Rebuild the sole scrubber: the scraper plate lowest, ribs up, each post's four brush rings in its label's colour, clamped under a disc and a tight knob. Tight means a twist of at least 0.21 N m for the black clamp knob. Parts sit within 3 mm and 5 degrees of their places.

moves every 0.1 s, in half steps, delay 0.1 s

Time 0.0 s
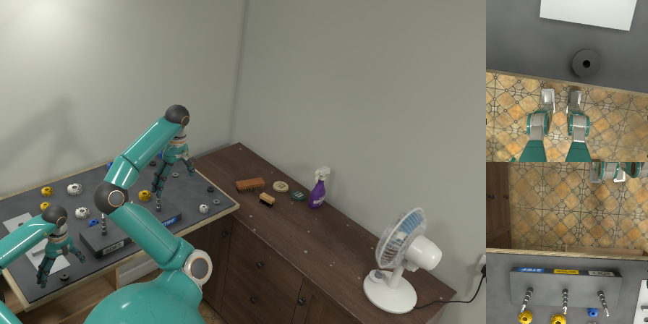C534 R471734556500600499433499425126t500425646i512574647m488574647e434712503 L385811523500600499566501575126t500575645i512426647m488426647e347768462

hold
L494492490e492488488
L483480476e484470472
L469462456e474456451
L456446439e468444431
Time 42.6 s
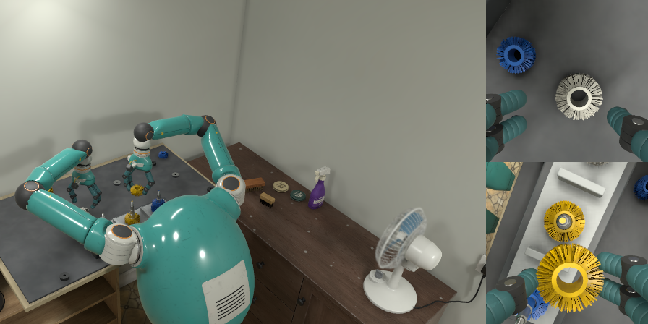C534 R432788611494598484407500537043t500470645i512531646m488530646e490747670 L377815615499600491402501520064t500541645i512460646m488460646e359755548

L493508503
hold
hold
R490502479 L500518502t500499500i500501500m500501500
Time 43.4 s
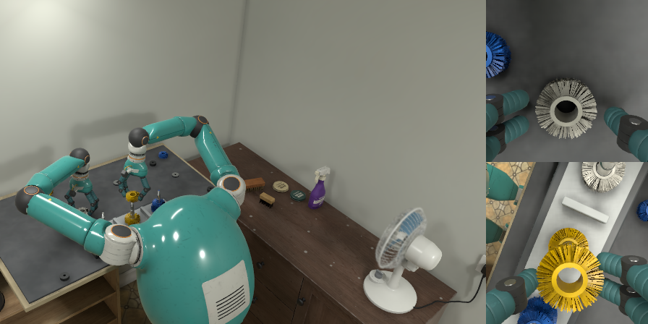C534 R429789602494598483407500537043t500471645i512531646m488530646e482746666 L375824615499600491402500520059t500539645i512462646m488462646e358760549

R501550496 L502514500t500493500i500507500m500507500
R502556500 L500506500t500498500i500501500m500501500
R500556500e500524508 Lt500494499i500505499m500505499
R500554500 Lt500488498i500509499m500509499
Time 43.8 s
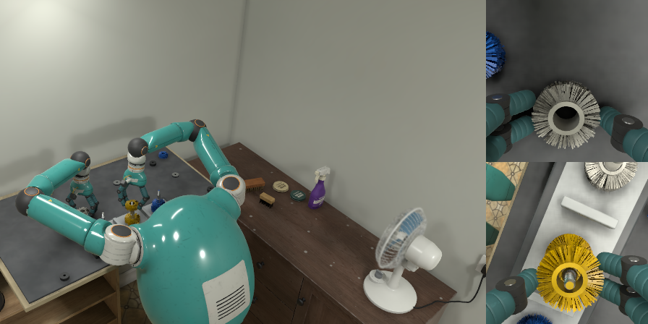C534 R429800601494598483407500537043t500470645i512531646m488530646e480751667 L375827615498600491402500521049t500533645i512467646m488466646e358762549

R500552500 Lt500486497i500511498m500511498
R500538500 Lt500488498i500511499m500510499
R500522500 Lt500488497i500511498m500510498
hold
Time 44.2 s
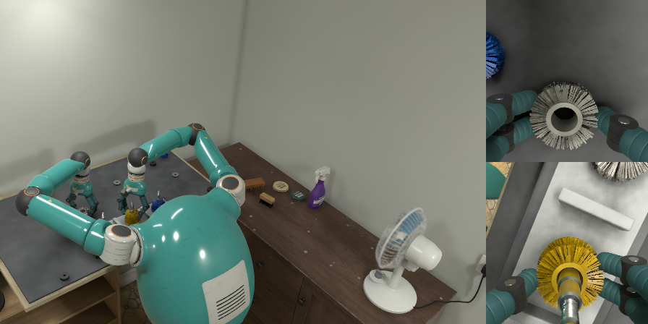C534 R429809601494598483407500537043t500470645i512531646m488530646e480756668 L375827615498600491402500521042t500529645i512469646m488470646e358762549

hold
hold
Rt500509498i500492498m500493499 L500482500
Rt500503500i500497500m500498500 L502464498
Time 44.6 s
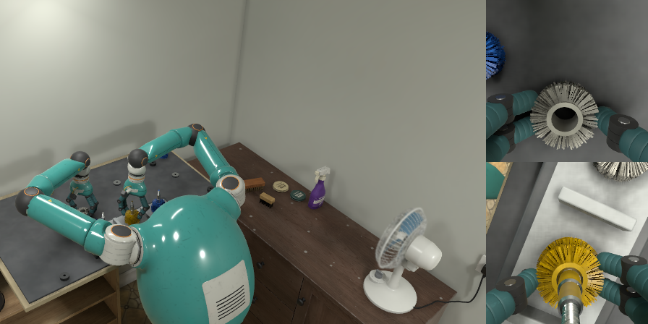C534 R429810601494598483407500537043t500470645i512531646m488530646e480757668 L375826615498600491402500521042t500529645i512470646m488470646e358761549

R500498500t500499500i500501500m500501500 L510454492500498500500
R500492500 L518454484500496500500
R500470500t500499500i500502500m500502500 L526450475500496500500
R500444500t500498500i500503500m500503500 L534448469500496500500
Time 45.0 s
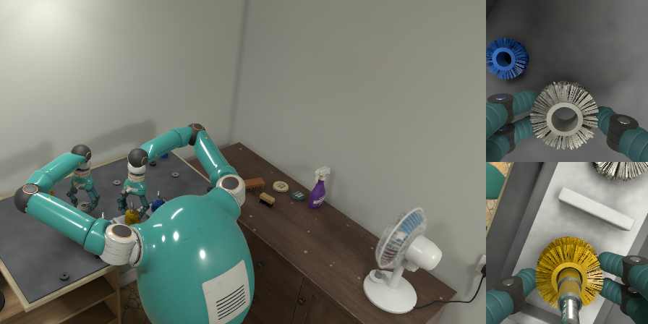C534 R429809601494598483407500537047t500469645i512532647m488532646e480756668 L378817613499600491402500519042t500529645i512470646m488470646e358758547

R499420504500502500500t500494500i500505500m500506500 L541448464500492500500
R498408510500504500500t500494500m500505500e512448490 L546450459498492500500
R495424534500514500500m500503500 L548450458498492500500e503464476
R488454563498524500500i500501500 L549450456500492500500
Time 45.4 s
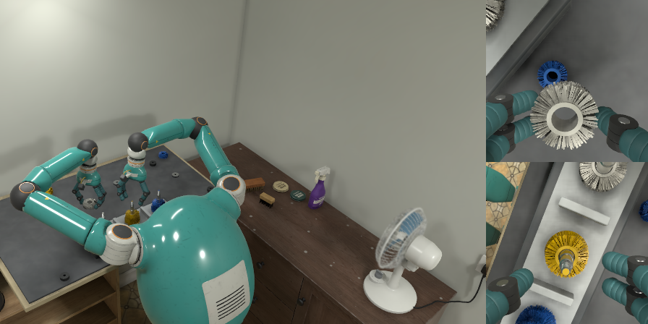C534 R428790605493598484409500542057t500463645i512537647m488537646e483746667 L388804603499600491401500513042t500529645i512470646m488470646e358749541

R484488591498534502500 L550448458500492500500
R479516610498542502500 L548454458498492498500
R478524618497544503500 L546454461498492498500
R478528616497544503500 L541460464498492500500
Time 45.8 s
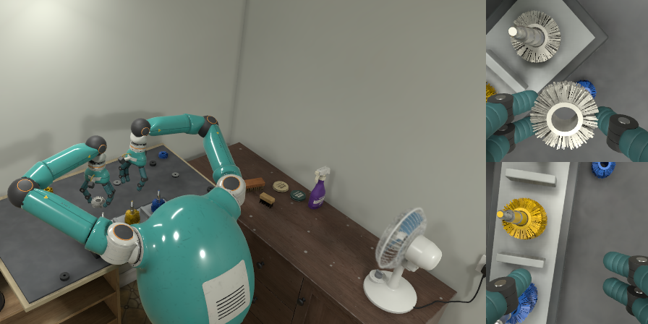C534 R424790628487598484425501566058t500462645i512537647m488537646e494749673 L399793594499600492400500507042t500529645i512470646m488470646e360742537

R479532614497546503500 L534468469498494500500
R479532614499546504500 L526478475498496498500
R478532616500544502500e526514510 L515490487
R478530616499544504500e517514508
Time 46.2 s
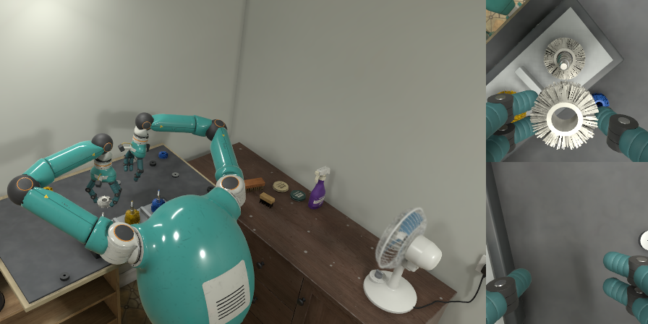C534 R419797653480597488452501588058t500462645i512537647m488537646e502754676 L405788589500600491400500503042t500529645i512470646m488470646e361739535

R478530616501544504500e511516507
R479532614501544504500e501516504
R479530614501544504500e498514502
R477530614501546504500
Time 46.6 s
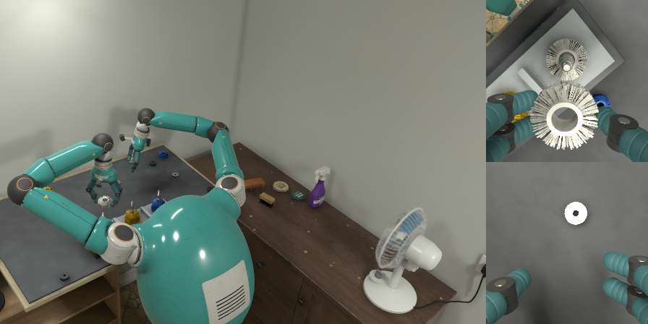C534 R414804679475597495484501599058t500462645i512537647m488537646e502758677 L405788589500600491400500503042t500529645i512470646m488470646e361739535

R477530612501544504500
R477532612501544504500
R477532614503544505500
R476530609503544505500
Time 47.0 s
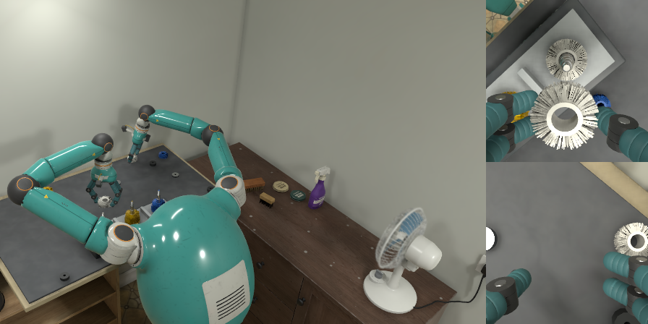C534 R410810701472596503514501599058t500462645i512537647m488537646e498761677 L405788589500600491400500503042t500529645i512470646m488470646e361739535

R480530588503536505500
R486526560503524503500
R493516531502512500500
hold
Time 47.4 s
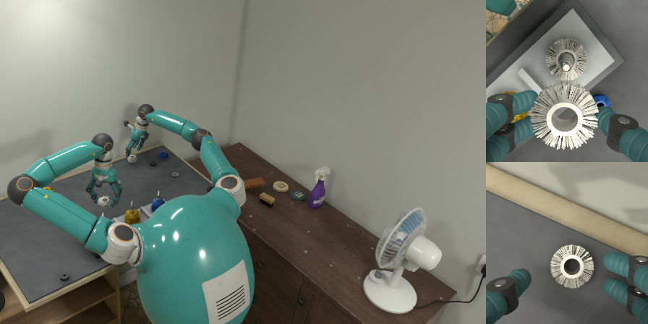C534 R407816719472595511537501593058t500462645i512537647m488537646e487765673 L405788589500600491400500503042t500529645i512470646m488470646e361739535

hold
hold
hold
hold
R500520500t500502500i500498500m500499500 L499502477
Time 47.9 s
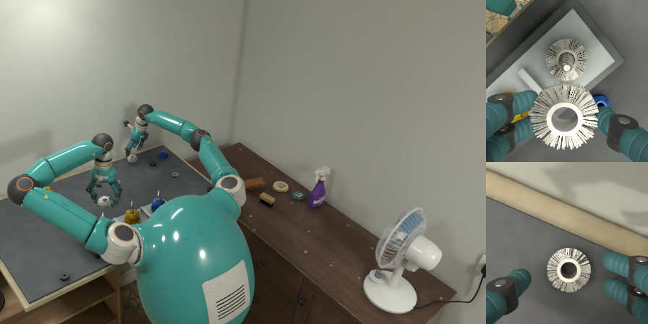C534 R406816719472595511537500593058t500462645i512537647m488537646e486766673 L405788589500600491400500503042t500529645i512470646m488470646e361739535

R500538500t500506499i500495499m500496500 L498506454
R500542500t500501500i500499500m500499501 L497512458
R500534500t500505500i500496500m500496500 L498518473
R500524500t500502500 L501534488
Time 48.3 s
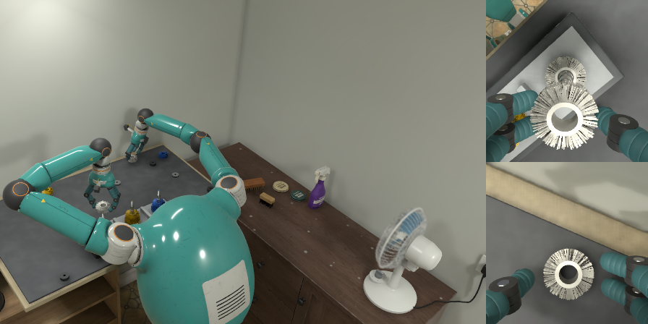C534 R406823719472595511537500593052t500466645i512534646m488535646e486769673 L405790582500600491400500503042t500529645i512470646m488470646e359740529

R500512500t500510500i500489500m500489500 L501548496
R500506500t500503500i500497500m500497500 L500554500e493518503
Rt500508498i500494499m500493499 L500556500e495516505
Rt500512497i500491498m500490498 L500554500
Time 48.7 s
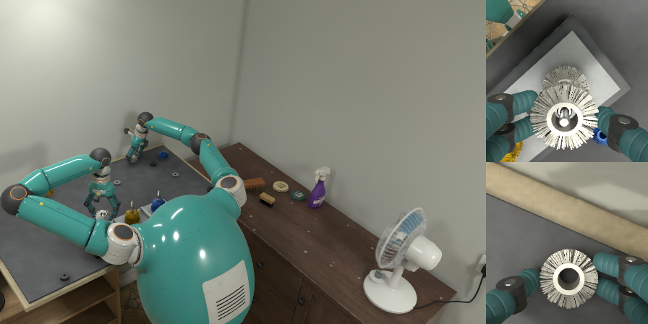C534 R407826719472595511537500593040t500471645i512528647m488530646e486771673 L405801580500600491400500503042t500529645i512470646m488470646e357744528

Rt500513497 L500552500
Ri500490498m500490498 L500540500
Rt500512497m500490498 L500522500
Ri500490498 L500508502
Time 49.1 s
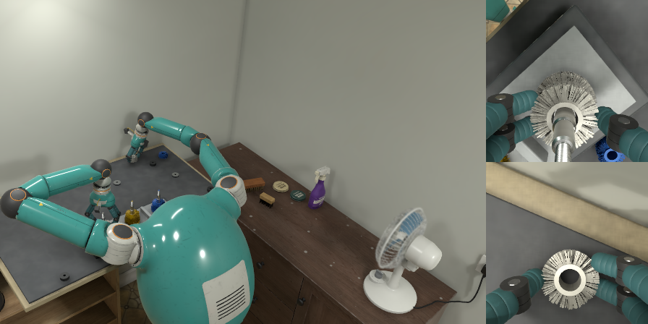C534 R406826719472595511537500593036t500474645i512527646m488528646e486771673 L405810580500600491400501503042t500529645i512470646m488470646e356748529

hold
Rt500507498i500493499m500493499
hold
R500496500 Lt500491498i500508499m500507499
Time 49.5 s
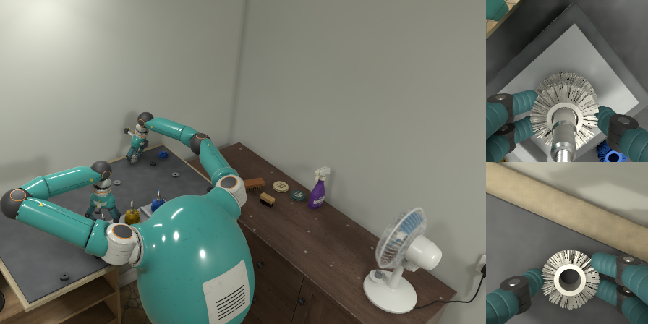C534 R407826719472595511537500593036t500474645i512527646m488528646e486771673 L405811580500600491400500503042t500529645i512470646m488470646e356748529

R500476498t500509498i500492498m500492499 Lt500497500i500503500m500502500
R500454492500498502500t500508498i500493498 L498498500t500501500i500499500m500499500
R501450467500492502500 Lt500502500i500498500m500498500
R503458439500486500500m500493498 L500494500t500500499i500500499m500500499
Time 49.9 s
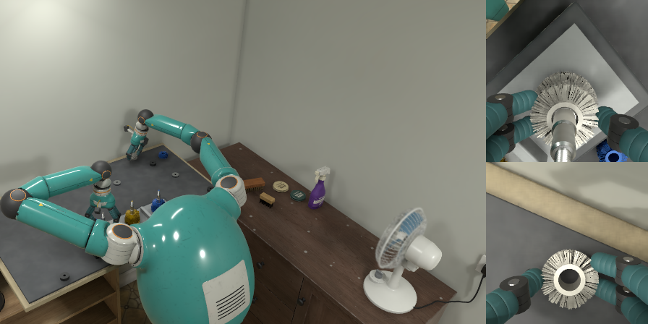C534 R407821718471595511537500593037t500473645i512527646m488528647e487768673 L405811580500600491400501503044t500530645i512469647m488469646e356748529

R506466411500480500500 L500468500t500501500i500499500m500499500
R506470391500476500500t500510497i500493498m500492498 L500438500t500506500i500495500m500495500
R506472382498474500500t500509498m500493499 L498414502500502502500t500508500i500494500m500493500
R506474380498472500500t500510497i500492498m500492498 L492404508500508502500t500506500i500496500m500496500
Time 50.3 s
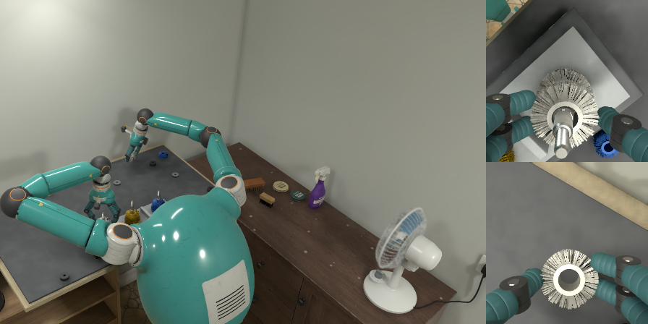C534 R407813700470595508523500597036t500473645i512526646m488527646e497763677 L405804580500600491400500503048t500533645i512467646m488467646e357745528

R504474382498472500500t500512497i500491498m500491498 L472424526498528500500
R504472382498472500500m500490498e507474497 L447458545496548501500
R504474382498472498500e497476495 L424492565495566503500e500516537
R506474382498474498500e489482493 L413516577495578503500e503514540
